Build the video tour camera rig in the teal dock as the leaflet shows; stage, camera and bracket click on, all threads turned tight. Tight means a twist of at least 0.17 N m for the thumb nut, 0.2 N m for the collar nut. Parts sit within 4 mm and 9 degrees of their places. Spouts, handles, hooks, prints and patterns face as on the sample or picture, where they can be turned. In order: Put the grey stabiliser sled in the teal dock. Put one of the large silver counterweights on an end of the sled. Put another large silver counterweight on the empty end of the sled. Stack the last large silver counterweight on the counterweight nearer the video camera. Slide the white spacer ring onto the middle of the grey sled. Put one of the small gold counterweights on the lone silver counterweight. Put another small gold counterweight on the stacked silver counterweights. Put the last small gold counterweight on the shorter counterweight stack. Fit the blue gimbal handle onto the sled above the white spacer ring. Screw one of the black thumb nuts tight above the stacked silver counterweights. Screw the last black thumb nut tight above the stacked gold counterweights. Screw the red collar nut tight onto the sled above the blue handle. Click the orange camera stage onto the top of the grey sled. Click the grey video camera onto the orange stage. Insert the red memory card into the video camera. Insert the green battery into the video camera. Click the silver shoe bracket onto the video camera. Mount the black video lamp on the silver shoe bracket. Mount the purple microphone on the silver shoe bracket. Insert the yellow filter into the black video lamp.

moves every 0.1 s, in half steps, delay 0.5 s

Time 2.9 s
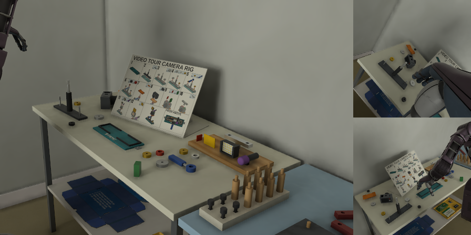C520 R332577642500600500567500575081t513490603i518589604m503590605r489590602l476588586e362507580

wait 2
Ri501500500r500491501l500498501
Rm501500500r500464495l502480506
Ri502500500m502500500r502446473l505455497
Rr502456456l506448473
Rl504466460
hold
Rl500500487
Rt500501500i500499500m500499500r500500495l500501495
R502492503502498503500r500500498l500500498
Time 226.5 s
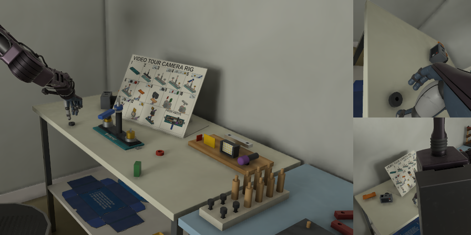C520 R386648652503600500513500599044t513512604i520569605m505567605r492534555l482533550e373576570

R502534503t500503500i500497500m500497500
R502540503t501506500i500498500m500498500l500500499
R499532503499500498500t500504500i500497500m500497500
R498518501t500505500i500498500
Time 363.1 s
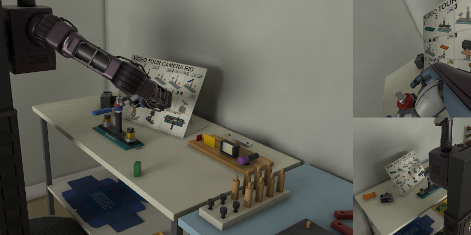C520 R443623626406534504504500600028t513511604i513567605m505537562r492534556l482533550e458579549

Ri500495500
Ri500495500
Rt501509499i501493498
Rt502523494i503480493m500500498r500500498l500500498
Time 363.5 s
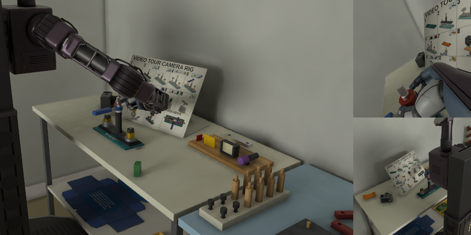C520 R441625626406534504504500600020t513517604i513562605m505537562r492534556l482533550e457581549

Rt503534487i505470485m500500497
Rt504536485i506468483r500500497l501500498
R498500501500504500500i506466482m500500497l501501498
R499500498500520500500t504535485m500500497r500500498e484502470
R498500497499538498500r500500498l500500498e469502441
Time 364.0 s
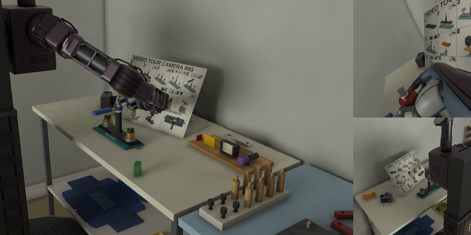C520 R441625626406534504504500600017t513517604i513556605m505536562r492534555l482533550e457581549

R496500493499548498500m500500497r500500498l500500498
R496500493500548500500e460496433
R497500495500532500500i506467483m500500498r500500498l500500498e470498457
Rm500500498r500500498
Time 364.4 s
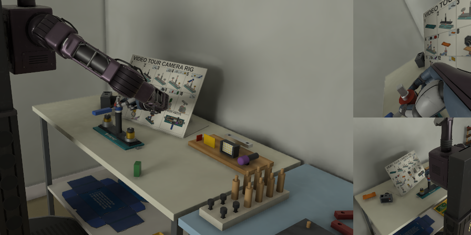C520 R441625626406534506506500600015t513519604i513555605m505537559r492534553l483533547e457581548

hold
hold
Ri506466481m500501499r500501499l500501499
R498500501500510500500
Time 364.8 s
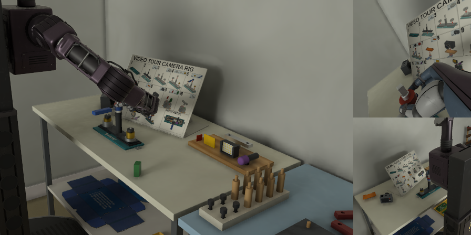C520 R441625625412534533535500594014t512520604i513556605m505537555r492534550l482534545e451580537

R497500499500526500500e478500471
R496500498500528500500
R497500499500518500500i506467482r500501499l500501499
hold
hold
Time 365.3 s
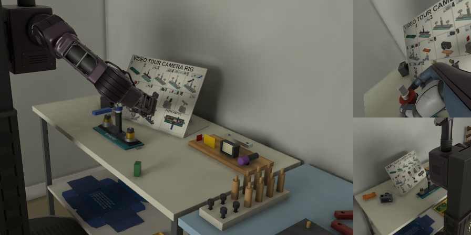C520 R441625625413534535537500593014t512520604i513556605m505537554r492534549l482534544e449580535

hold
R496500500500516500500e480504482
R495500499500530500500
R496500498500526500500
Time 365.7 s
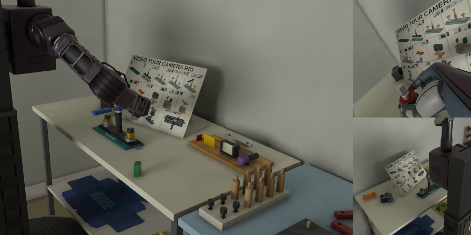C520 R441625625418534547550501587014t512520604i513556605m505538553r492535548l482535543e446579530

hold
hold
hold
R497500502502516499500e479508485
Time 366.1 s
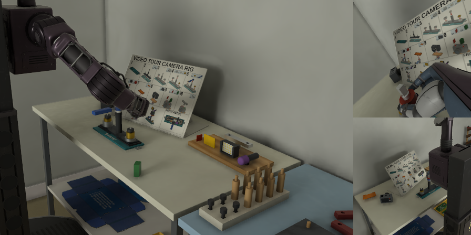C520 R441625625421534552555501583015t512520604i513556605m505538553r492535547l482535542e444580529

R496500500502528499500t506533486i506466483r499501500
R496500500500526500500
hold
hold
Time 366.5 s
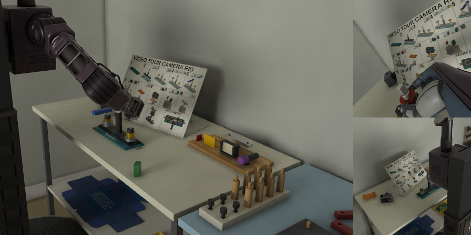C520 R441625625426534558562501579014t511520604i513557605m505538553r492535547l482535542e442579526

hold
R497500502500514500500t507533486i506465481
R496500500500526500500
R496500500500524500500
